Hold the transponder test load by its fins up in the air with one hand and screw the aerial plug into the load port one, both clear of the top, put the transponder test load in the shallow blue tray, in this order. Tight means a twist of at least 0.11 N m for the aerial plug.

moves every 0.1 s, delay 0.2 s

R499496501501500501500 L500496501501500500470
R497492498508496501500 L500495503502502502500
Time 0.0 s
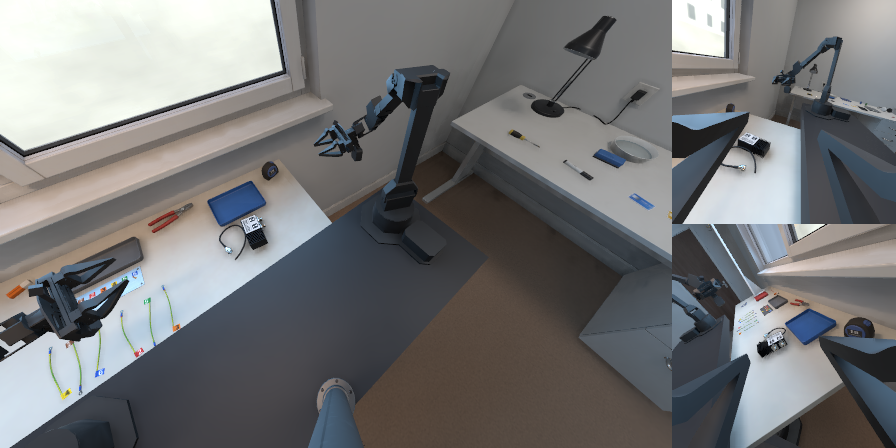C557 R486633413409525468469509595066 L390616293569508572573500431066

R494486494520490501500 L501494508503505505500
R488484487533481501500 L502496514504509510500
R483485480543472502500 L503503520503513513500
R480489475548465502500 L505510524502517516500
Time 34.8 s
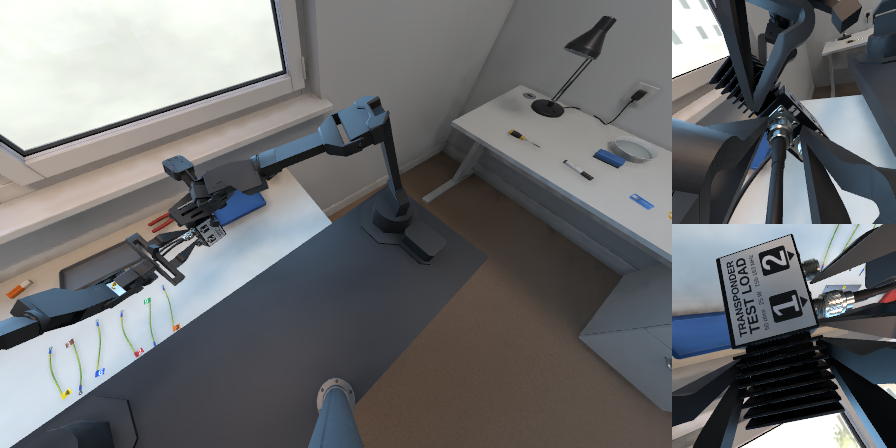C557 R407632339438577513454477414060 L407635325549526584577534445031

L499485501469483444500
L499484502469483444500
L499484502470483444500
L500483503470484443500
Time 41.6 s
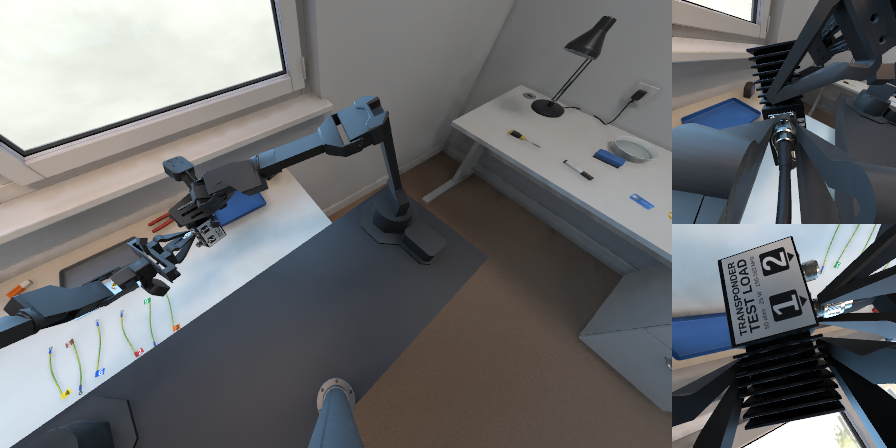C557 R407632339438578512454477414060 L407635325551527582582513445019

hold
hold
L502486502516507518500
L502486502528513537500
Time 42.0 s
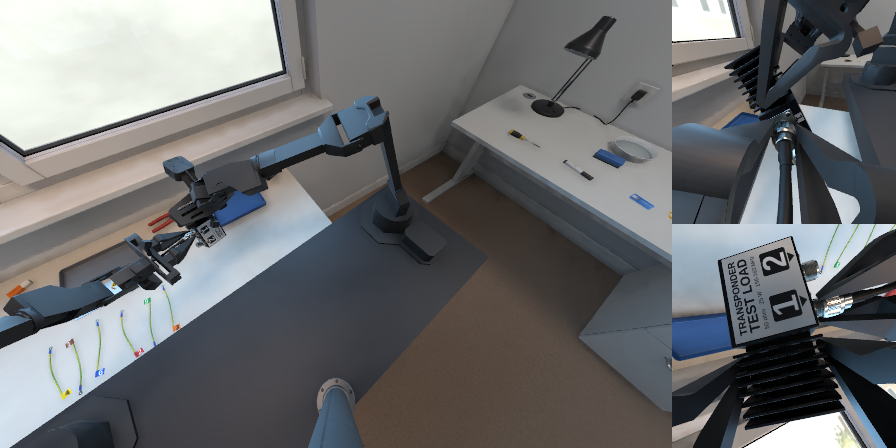C557 R407632339438578512454477414060 L407635325551527582578526443019

L502486502538517552500
L502486502541519557500
L502486502541519558500
L502486501539518555500
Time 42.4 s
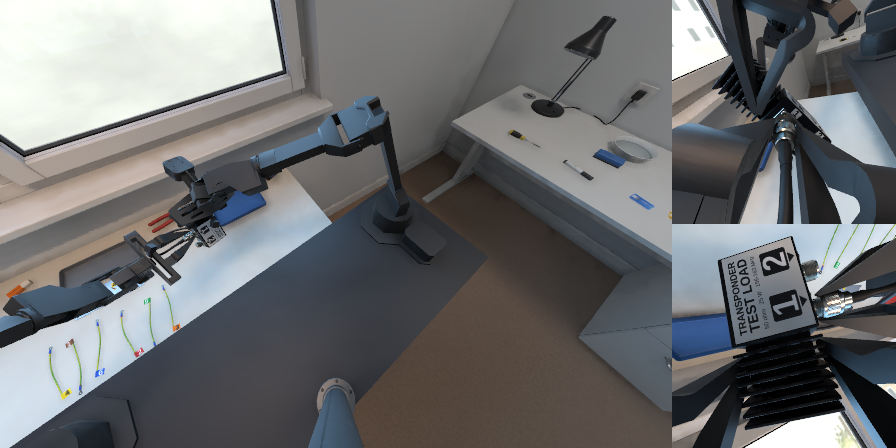C557 R407632339438578512454477414060 L407635325551527582550568446019

L502486501529513540500
L502486501518508522500
hold
hold
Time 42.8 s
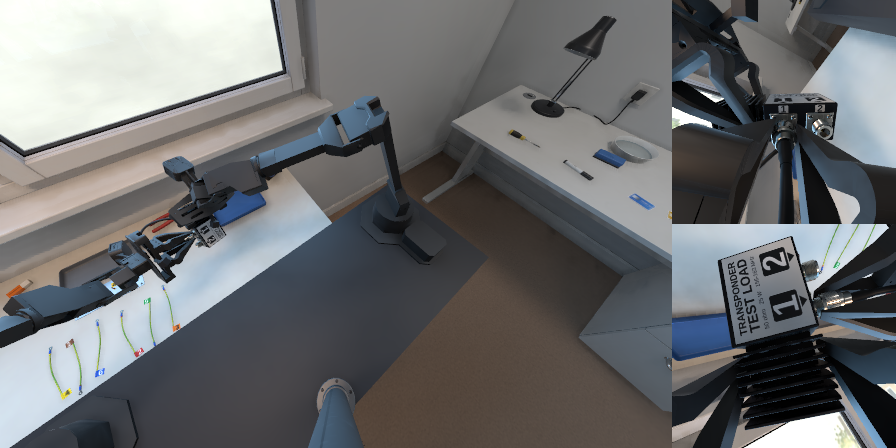C557 R407632339438578512454477414060 L407635325551527582493596473019

L502486501505501500512
L502486502504501499500
L502486502501499495500
L501487502491494480500
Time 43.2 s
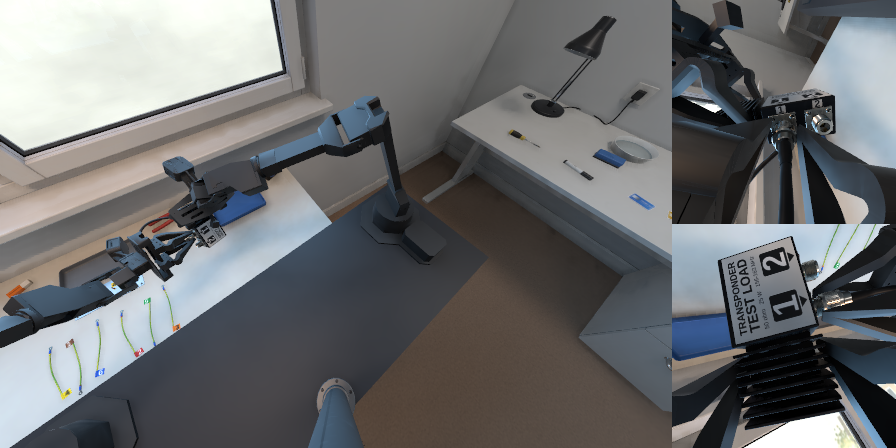C557 R407632339438578512454477414060 L407635325552527581489596475031

L501487502480489463500
L501487502471485449500
L501487502468483443500
L501487502467482442500
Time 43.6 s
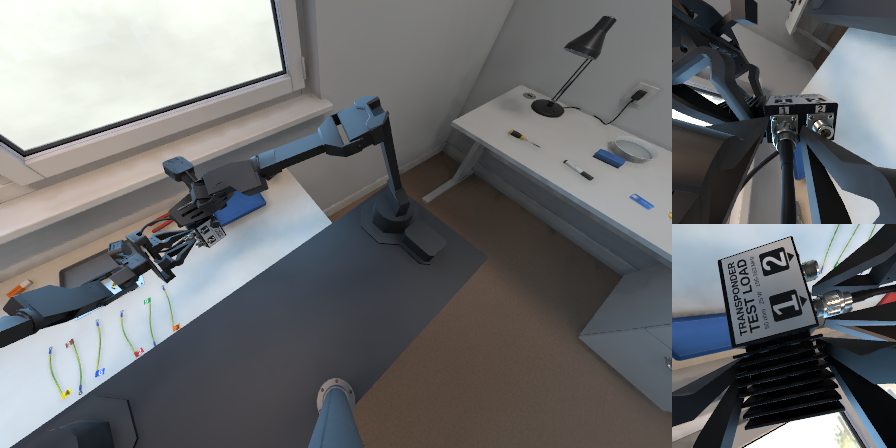C557 R407632339438578512454477414060 L407634325552526581516591461031

L501487502467482442500
L502488502466482442500
L502488501466483441500
L502488502466482442500
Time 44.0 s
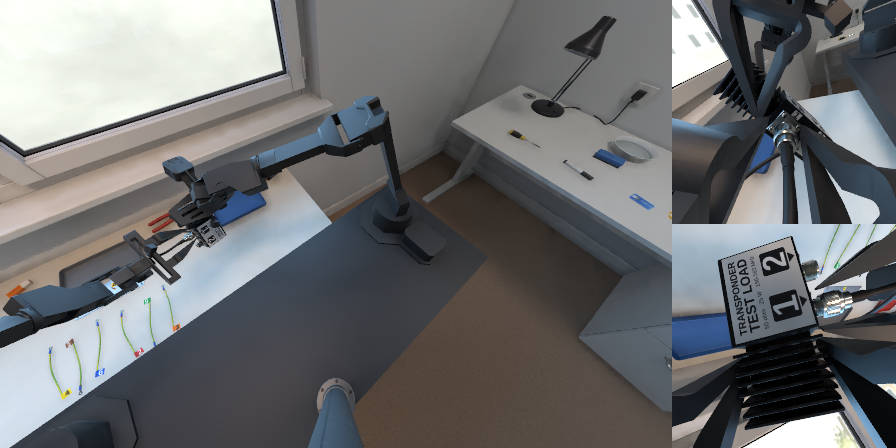C557 R407632339438578512454477414060 L407634326551526582572539442031

L501488502467482442500
L501488502467482442500
L501488502467482441500
L501488501466482441500
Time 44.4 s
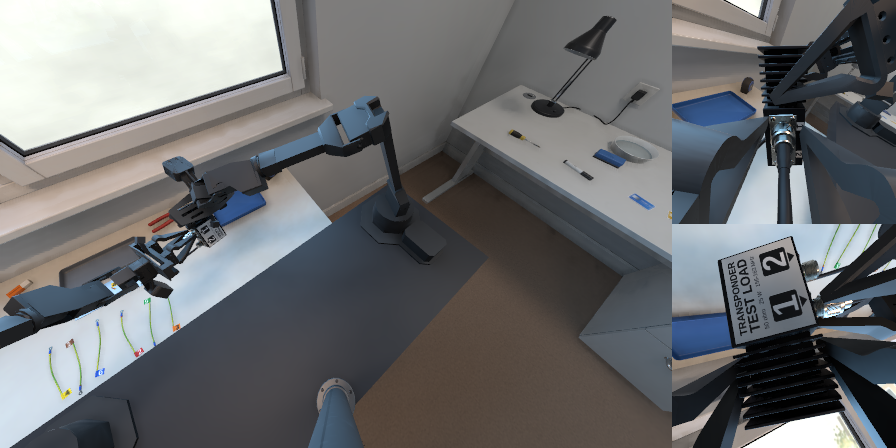C557 R407632339438578512454477414060 L407634326551526582584463460031

L501488501466483441500
L502488501466483441500
L501488501468483444500
L501488501478488460500
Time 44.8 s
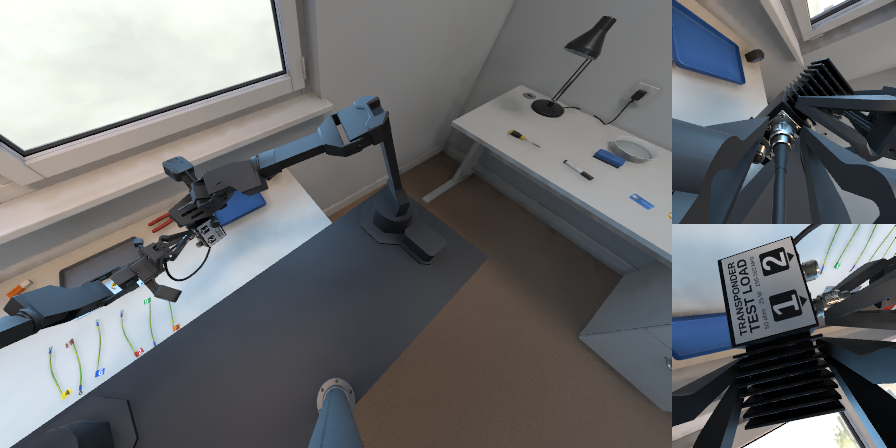C557 R407632339438578512454477414060 L407634326551526582543410502031

L501488501489493477500
hold
hold
L501488501
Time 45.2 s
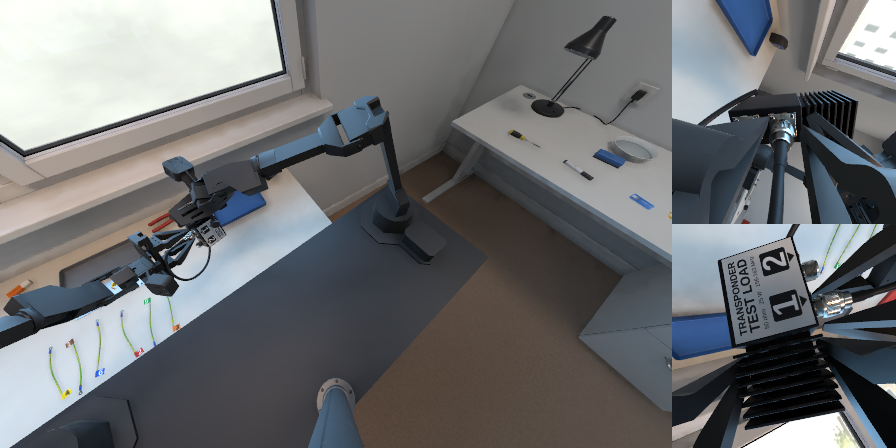C557 R407632339438578512455477414060 L407634326551526582501405530031

L501488501503500499469
L501488501506502504500
L501487501510504511500
L501487501519508525500
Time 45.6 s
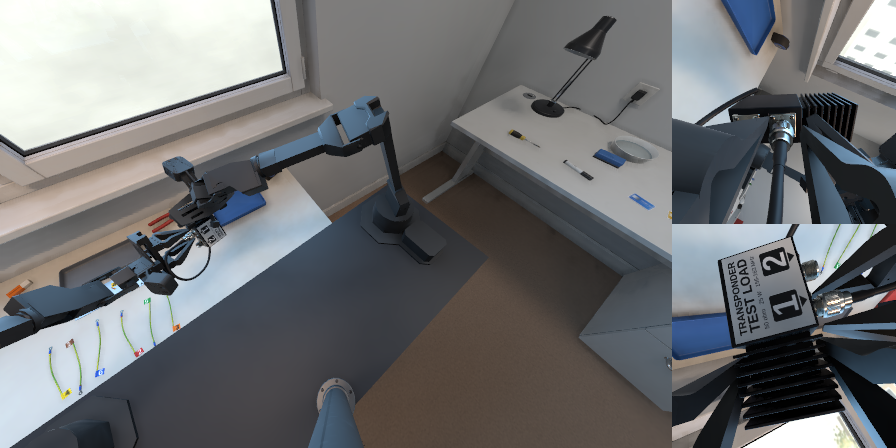C557 R407632339438578512454477414060 L407635325551527582500405531019

L501487501528512539500
L501487501535516549500
L501487502538517554500
L501487502539517555500
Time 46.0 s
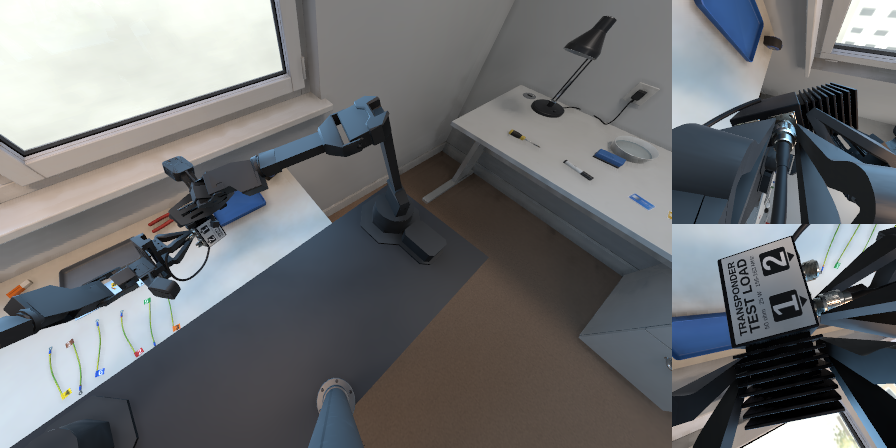C557 R407632339438578512455477414060 L407635325551527582531406511019

L501487502539518555500
L501487502539517555500
L501487501538517554500
L501487501538518554500
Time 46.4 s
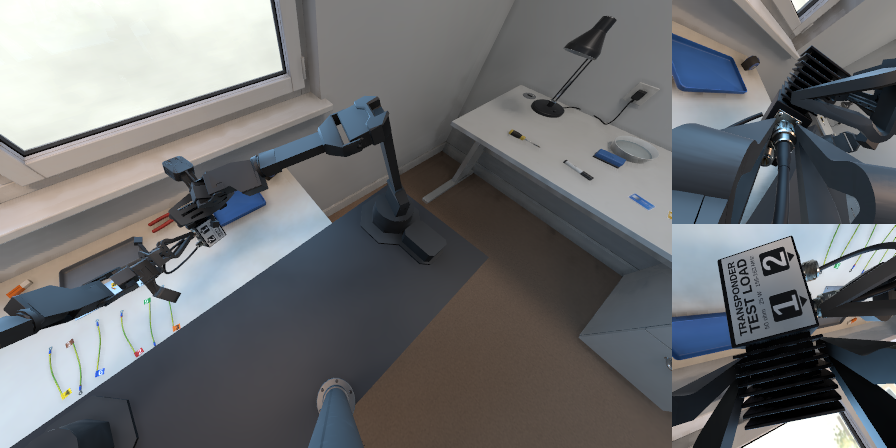C557 R407632339438578512454477414060 L407635325551527582579447468019

L502487501538518554500
L502487501539518555500
L502487502539518556500
L502487502539518555500
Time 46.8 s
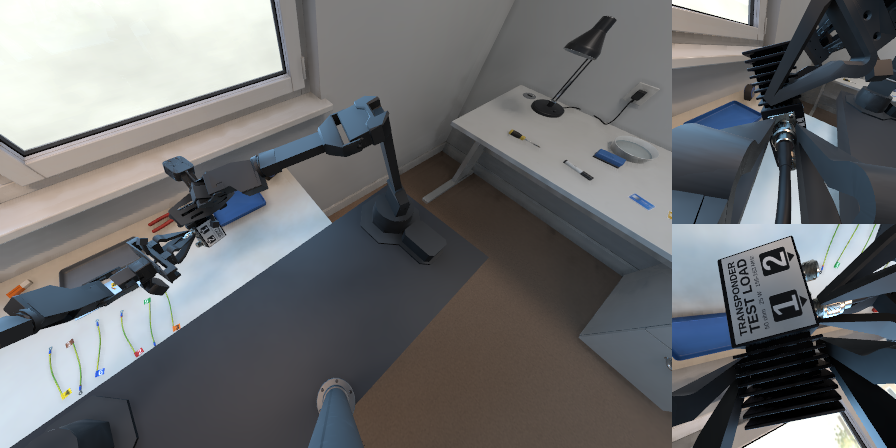C557 R407632339438578512454477414060 L407635325551527582580518444019

L502487502539518555500
L502487502539518555500
L502487502538518554500
L501487502530514541500
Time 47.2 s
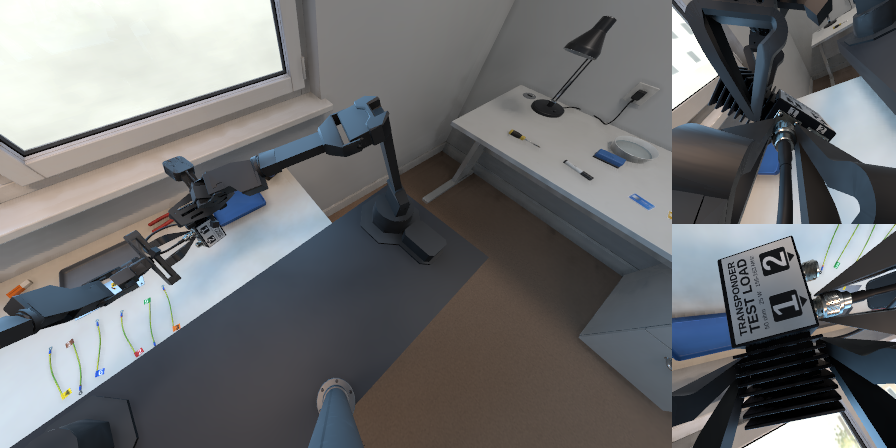C557 R407632339438578512454477414060 L407635325551527582535580452019

L501486502519508524500
L501486502
hold
L501486502504501500512
